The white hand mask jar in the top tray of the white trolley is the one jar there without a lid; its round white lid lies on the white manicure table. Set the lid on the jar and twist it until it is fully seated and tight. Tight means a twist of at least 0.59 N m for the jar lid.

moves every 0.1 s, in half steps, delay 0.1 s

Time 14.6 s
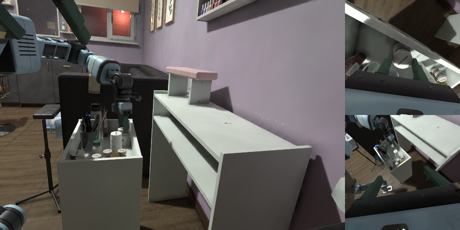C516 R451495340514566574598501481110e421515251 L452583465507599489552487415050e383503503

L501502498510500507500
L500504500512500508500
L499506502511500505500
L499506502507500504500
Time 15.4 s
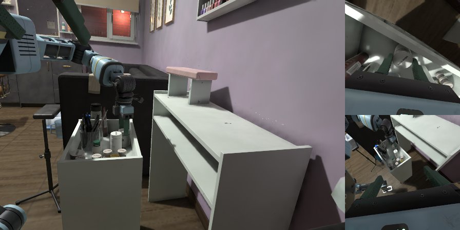C516 R451495340514566574598501481110e421515251 L452586465500600500552500415050e390503501

L500500500
hold
hold
hold
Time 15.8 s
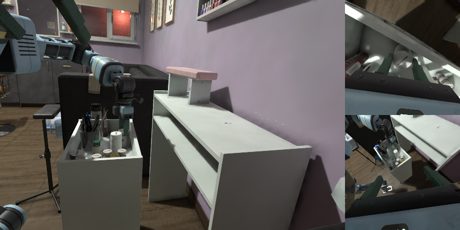C516 R451495340514566574598501481110e421515251 L452586465501600500552500415050e390503501

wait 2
L500504500
L500508500
L500512500
L500514500
L499516502500510500500
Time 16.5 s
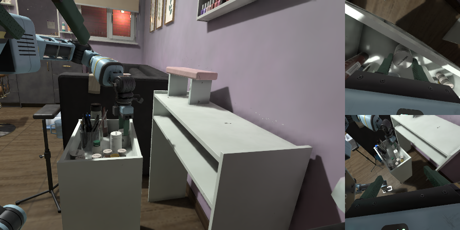C516 R451495340514566574598501481110e421515251 L452586465501600500552500415050e390503501

L499516502500528500500
L498518501500550500500
L498518501499568502500
L498516501499578502500
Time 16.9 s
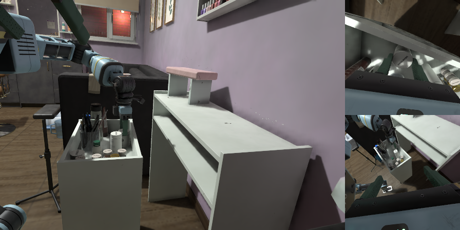C516 R451495340514566574598501481110e420515251 L452586465501600500534500406050e390502501

L498516501500582500500
L498518501499580502500
L497518503499566502500
L497518503499550502500
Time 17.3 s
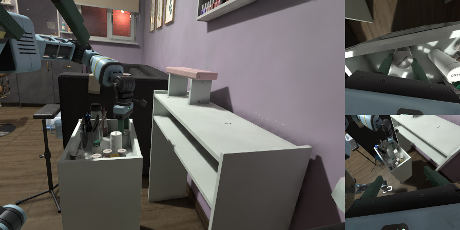C516 R451495340514566574598501481110e420515251 L453586464501600500478500403050e390502501

L495518503499528502500
hold
hold
R501500502500500500475 L495504503
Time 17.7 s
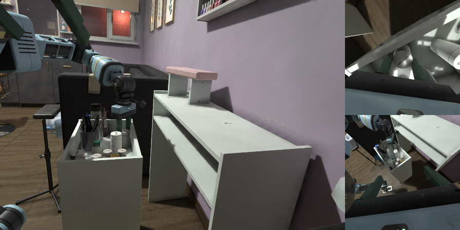C516 R451495340514566574598501481110e420515251 L453586465501600500456500410050e390502501

L495488503
L498458501
L501426498
L502402499502498501500
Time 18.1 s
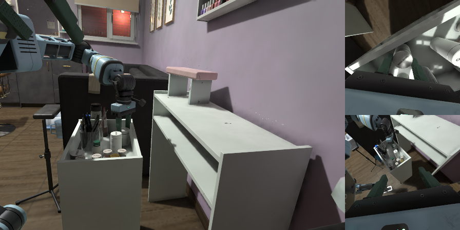C516 R451495341514566574598501481085e421515251 L452582465500600499456499410050e388501501

L502388499500494500500
L500380500493484496500
L498378499484474491500
L499382489476466489500
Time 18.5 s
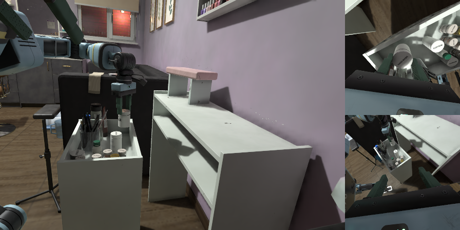C516 R451495341514566574598501481085e421515251 L452559465502600498462499408050e383499503

L502390471472464487500
L508406446470462489500
R502502501 L511422424467460490500
R503506511501500498500 L514446406462458493500
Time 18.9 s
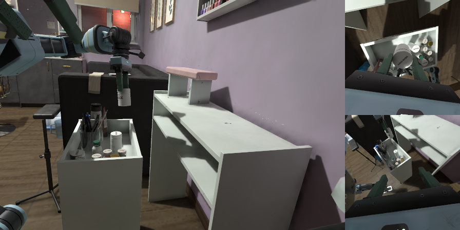C516 R451495341514566574598501481085e421515251 L453535459514597480486482403050e378498504

R503512526502498492500 L515466396460460494500
R506522548503494484500 L517476390459462496500
R511530566504494478500 L517478388461464497500
R513538581505492470500 L517480390461466499500e529490494
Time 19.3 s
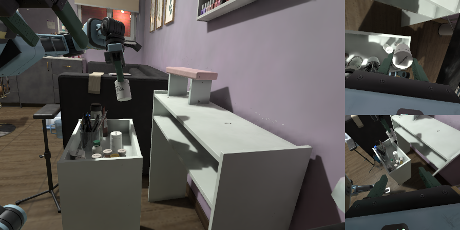C516 R452498346516564575598495483085e422517254 L456526437527588460513456411050e380496504

R513540588505490462500 L515482394463472499500e536490490
R515540590506490460500 L514484406470478501500e541488487
R515538590504492459500 L514486421477484501500
R515542590504494459500 L511492443484490499500
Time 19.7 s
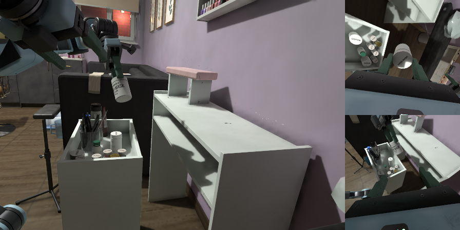C516 R455506365526556579595471489085e424525263 L459522415537576446530435430050e388493501

R515540590503496463500 L507494464492494500500
R521542588501498475500 L503496484496498501500
R526544585500498485500
R532544581 L500502500
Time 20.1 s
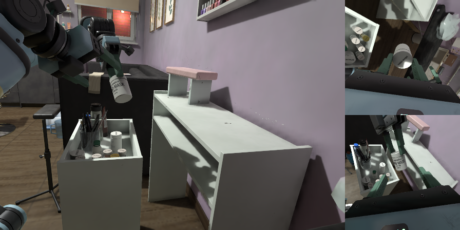C516 R458515384536546581585448492085e426532276 L460520406540571442534430437050e393491499

R534542575501500498500
R532534560 L500500500
R525526543
R519520533
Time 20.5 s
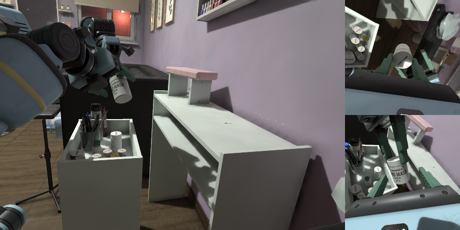C516 R465524402537545581583445492085e427535290 L461520406539571442534430437050e393491499

R514514523
R507508512
hold
R500500500
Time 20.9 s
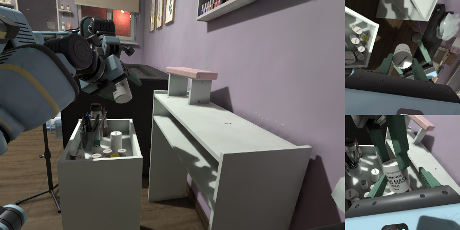C516 R467527406537545581583445492085e428536293 L461520406540571442534430437050e393491499

hold
hold
R495506503502502501460
R489512507501502502460
R490510505499500502460
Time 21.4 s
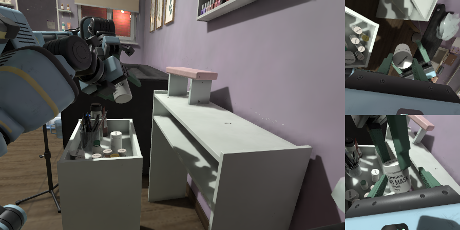C516 R466528406538545581584446491077e427536293 L461520406540571442534430437050e393491499

R496504501500500500460
R500500500500500500460
R500500500500500500490
R500500500500500500490
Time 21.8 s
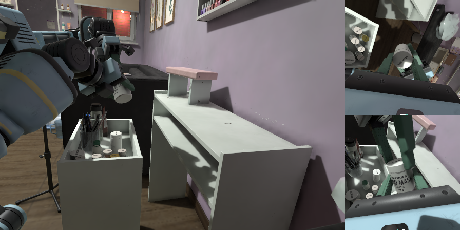C516 R465529407538545581584446491050e427537294 L461520406540571442534430437050e393491499

R500500500500500500490
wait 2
L500500500508514488500
L500500500519532472500
L498500499530554457500
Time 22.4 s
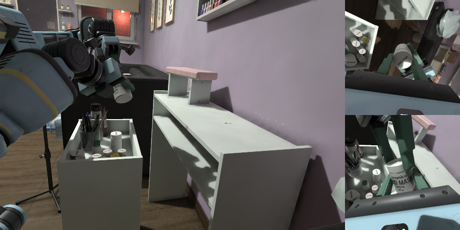C516 R465529407538545581584446491050e427537294 L461520406540571442525431432050e393491499

L498500499538568445500
L500500500541574441500
L499502502541576439500
L499502502542576437500
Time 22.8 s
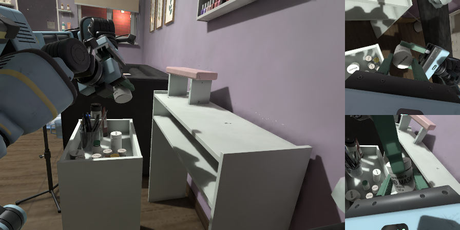C516 R465528407538545581584446491050e427537294 L461521406540571442463455419050e393491499

L499500502542576437500
L498500499544576438500e502504501
L500500500543576440500
L500502500541576439500
